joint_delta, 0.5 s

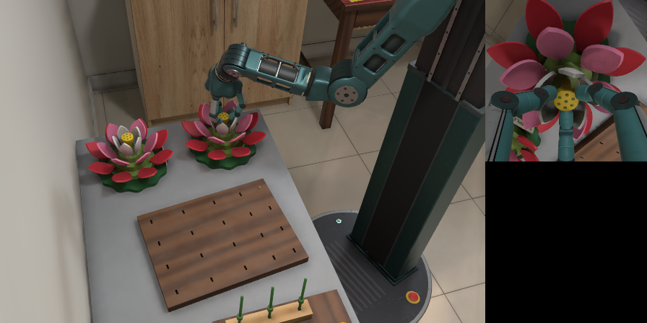R joints 47 18 83 -29 -73 -131, 347 -365 120, 0 0 -100, 7 100 0, 25, tips 0 -21 151, 18 10 152, -18 11 152. Torso joints 779. Base. Camera 913 504 1057, -40 -55 -74, -83 56 3

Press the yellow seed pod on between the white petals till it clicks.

R500501499500500500505t500497500i502502500m497502500 B500500500
